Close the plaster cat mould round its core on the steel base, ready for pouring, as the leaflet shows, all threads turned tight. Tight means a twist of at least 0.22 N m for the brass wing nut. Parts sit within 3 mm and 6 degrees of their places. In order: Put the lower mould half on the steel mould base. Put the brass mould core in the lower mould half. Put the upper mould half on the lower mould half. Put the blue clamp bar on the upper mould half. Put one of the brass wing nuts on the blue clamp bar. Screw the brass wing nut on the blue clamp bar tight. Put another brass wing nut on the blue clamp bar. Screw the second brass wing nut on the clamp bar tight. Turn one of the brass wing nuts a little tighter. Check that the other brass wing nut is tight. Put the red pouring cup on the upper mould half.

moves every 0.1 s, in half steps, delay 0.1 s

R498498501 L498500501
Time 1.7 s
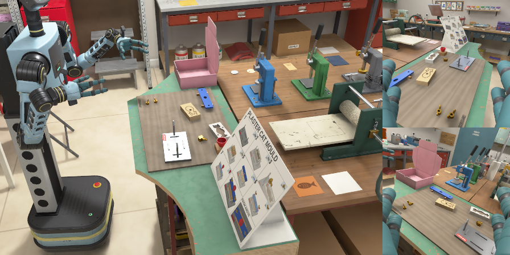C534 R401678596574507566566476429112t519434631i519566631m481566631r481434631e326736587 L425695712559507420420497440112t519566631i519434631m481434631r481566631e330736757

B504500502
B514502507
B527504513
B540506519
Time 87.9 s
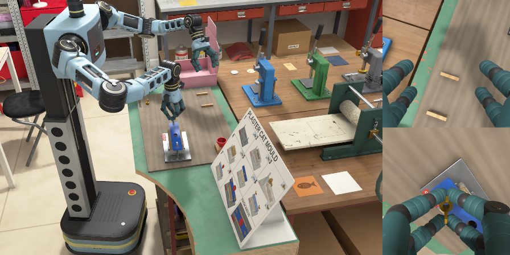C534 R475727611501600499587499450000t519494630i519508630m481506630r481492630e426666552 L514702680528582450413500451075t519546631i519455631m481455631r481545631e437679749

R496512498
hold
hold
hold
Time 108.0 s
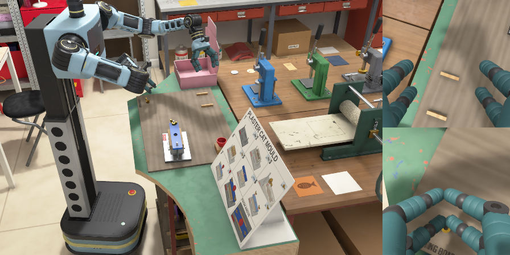C534 R444736691547582532557500418000t519492628i519503628m481505628r481494628e440677601 L514702681528582450413500451075t519546631i519455631m481455631r481545631e437680749

Rt500516491i500477484m500477484r500524484
Rt500509495i500486491m500485491r500515491
Rt500503499i500495497m500495497r500506497
Rt500496502i500504502m500504502r500496502
Ri500505502m500504502r500496502
hold
Rt500508496i500489494m500489494r500511494
Rt500519490i500474483m500474483r500526483
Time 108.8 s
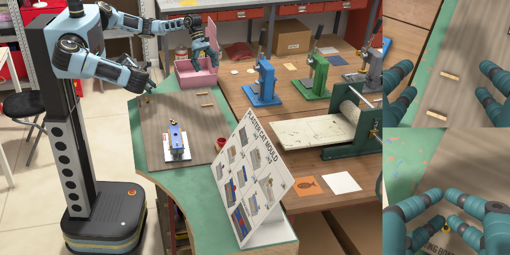C534 R444736691547582532557500418002t519489630i519507629m481508629r481491629e440677601 L514702681528582450413500451075t519546631i519455631m481455631r481545631e437680749

Rt500522486i500469476m500469476r500531476
Rt500516491i500477484m500477484r500523484
Rt500509495i500486491m500486491r500515491
Rt500503499i500495497m500495497r500505497
Rt500496502i500504502m500504502r500496502
Rt500496502i500505502m500504502r500495502
hold
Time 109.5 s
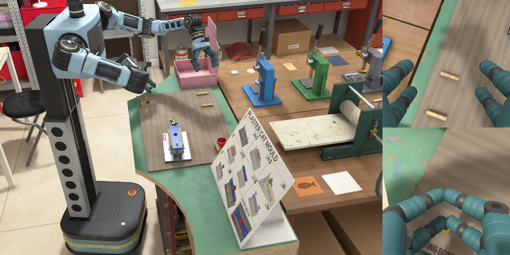C534 R444736691547582532557500418000t519491629i519504627m481506628r481493627e440677601 L514702681528582450413500451075t519546631i519455631m481455631r481545631e437680749

Rt500508496i500489494m500489494r500511494
Rt500519490i500474483m500474483r500526484
Rt500522486i500469476m500469476r500531477
Rt500516491i500477484m500477484r500523484
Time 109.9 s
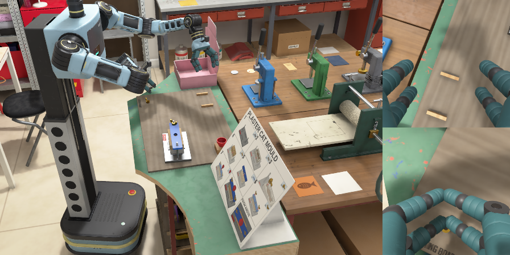C534 R444736691547582532557500418000t519493628i519503627m481505627r481494627e440677601 L514702681528582450413500451075t519546631i519455631m481455631r481545631e437680749

Rt500509496i500486492m500486492r500514492
Rt500503499i500495497m500495497r500505497
Rt500496502i500504502m500504502r500496502
Rt500496502i500505502m500504502r500496502
hold
Rt500508496i500489494m500489494r500511494
Rt500519490i500474484m500474484r500526484
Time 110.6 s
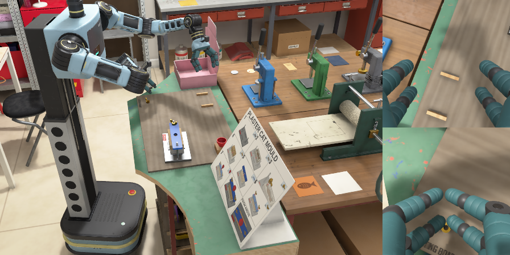C534 R444736691547582532557500418002t519489630i519507628m481508629r481491628e440677601 L514702681528582450413500451075t519546631i519455631m481455631r481545631e437680749

Rt500523486i500469476m500469477r500531477
Rt500516491i500478484m500477484r500523485
Rt500509495i500486491m500486491r500514491
Rt500503499i500495498m500495498r500505498
Rt500496502i500505502m500504502r500496502
Ri500505502m500504502r500495502
hold
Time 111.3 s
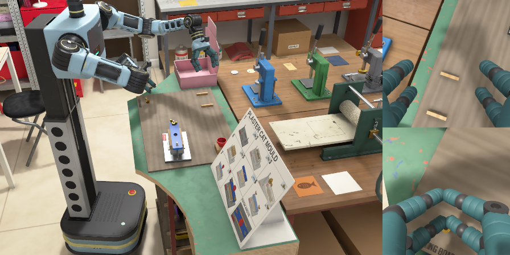C534 R444736691547582532557500418000t519491629i519504627m481506628r481493628e440677601 L514702681528582450413500451075t519546631i519455631m481455631r481545631e437680749

Rt500508496i500489494m500489494r500511494
Rt500519490i500475484m500474484r500526484
Rt500523486i500470477m500469477r500531477
R496500498498490504500t500515491i500479485m500478485r500522485
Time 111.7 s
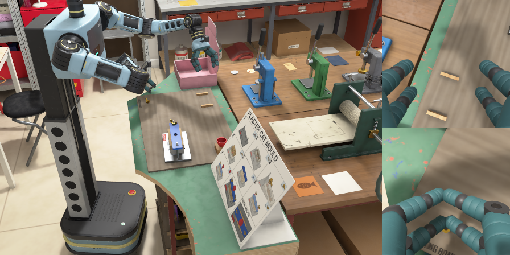C534 R444736691547582532557500418000t519492628i519503626m481505627r481494627e440677601 L514702681528582450413500451075t519546631i519455631m481455631r481545631e437680749

R495500496494474509500t500509495i500487492m500487492r500514492
R495500493487452513500t500502499i500496498m500496498r500505498
R493502490481432518500t500496502i500505502m500505502r500496502
R492502491476418521500t500495502i500507503m500506502r500494502
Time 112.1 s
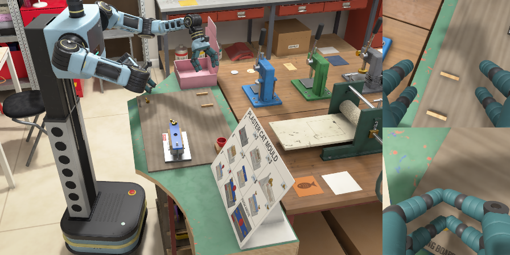C534 R444737691541584535565499424000t519492628i519503626m481506627r481494627e441675600 L514702681528582450413500451075t519546631i519455631m481455631r481545631e437680749

R492502491473412521500t500491503i500512504m500510503r500489503
R490500492469408519500t500489502i500516503m500513503r500486503
R488500493469406514500t500491501i500514502m500512502r500488502
R488500493465406509500i500508501m500507501r500493501
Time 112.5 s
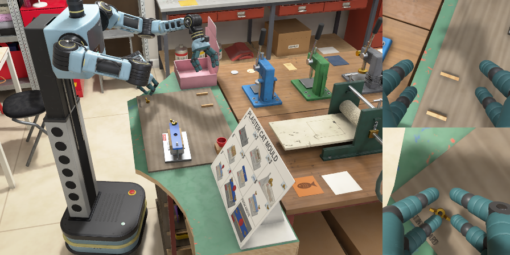C534 R442738690516593534592499460015t519482631i519514630m481515630r481484630e444666598 L514702681528582450413500451075t519546631i519455631m481455631r481545631e437680749

R488502493465406505500t500499500i500503500r500498500
R487502495464406500500t500501500i500499500m500499500r500501500
R484502494463406496500t500502500m500499500
R484502494467412494500
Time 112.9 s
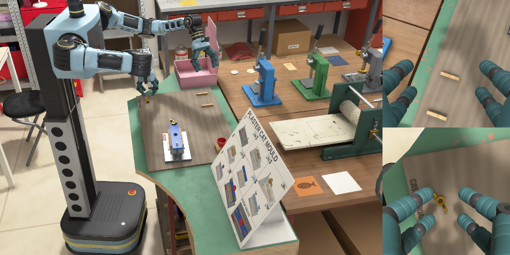C534 R440739688499598520600499509027t519478631i519522631m481521631r481478631e445661605 L514702681528582450413500451075t519546631i519455631m481455631r481545631e437680749

R487502495472422490500i500499500m500499500r500501500
R489502495479440490500t500501500m500499500r500501500
Ri500499500m500499500r500501500
R495500496493482497500t500501500m500499500
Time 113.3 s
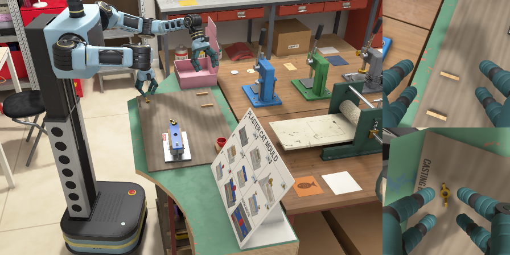C534 R439739688499600503586500551024t519480631i519520631m481520631r481480631e443658614 L514702681528582450413500451075t519546631i519455631m481455631r481545631e437680749

Rt500501500i500499500m500499500r500501500
Rm500499500
hold
hold
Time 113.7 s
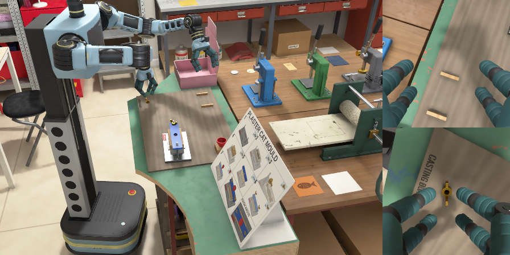C534 R438739687500600500582500557022t519481631i519519631m481519631r481481631e443658616 L514702681528582450413500451075t519546631i519455631m481455631r481545631e437680749

R499508498
R499520498500502500500
R499538498
R499550498
R499550498e490536507
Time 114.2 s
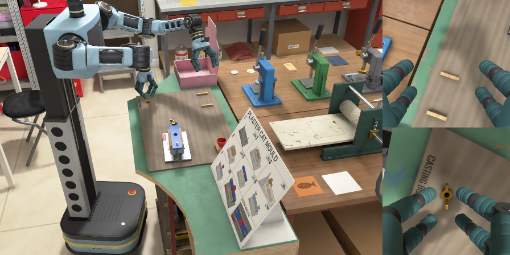C534 R438743687499600499582501557022t519481631i519519631m481519631r481481631e443659616 L514702681528582450413500451075t519546631i519455631m481455631r481545631e437680749

R497542499502500499500e491534501
Re493528497
R498514497
hold
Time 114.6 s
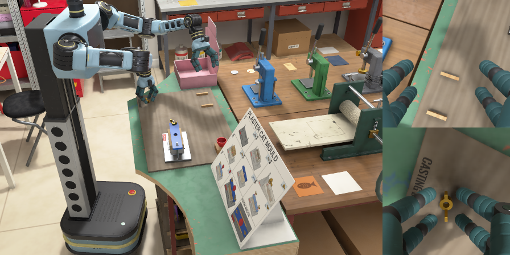C534 R438749687500600500582501557022t519481631i519519631m481519631r481481631e441664617 L514702681528582450413500451075t519546631i519455631m481455631r481545631e437679749

Rt500506500i500496500m500495500r500504500
hold
R497498499t500506500i500496500m500495500r500504500
Rt500506500i500496500m500495500r500504500
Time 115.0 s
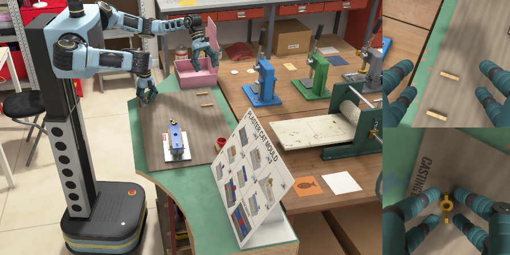C534 R438750687500600500582500557014t519486631i519516631m481515631r481484631e441665617 L514702681528582450413500451075t519546631i519455631m481455631r481545631e437679749

Rt500506500i500496500m500495500r500504500
Rt500506500i500496501m500495500r500504501
Rt500505500i500496501m500495500r500504501
Ri500495500m500495500r500505500
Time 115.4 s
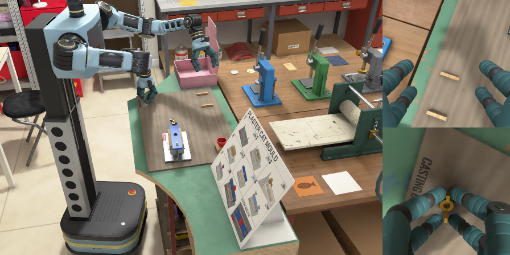C534 R438749687500600500582500557003t519493632i519512631m481510631r481488631e441665617 L514702681528582450413500451075t519546631i519455631m481455631r481545631e437679749

Rt500501500i500499500m500495500r500506500
Rt500506497i500491496m500493497r500507497
Rt500516491i500477488m500479488r500522488
Rt500524484i500465476m500467475r500533476
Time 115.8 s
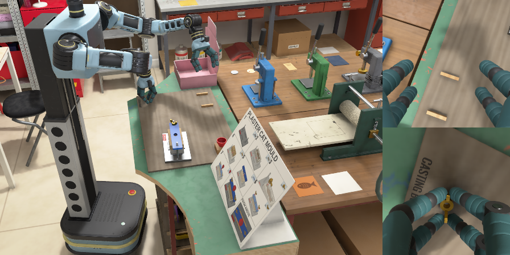C534 R438749687500600500582500557000t519495631i519510631m481507631r481492631e441665617 L514702681528582450413500451075t519546631i519455631m481455631r481545631e437679749

R499498498t500526482i500462472m500464471r500536472
R499486498t500525483r500535473
R499472498m500465472
R497454499t500524484r500535474
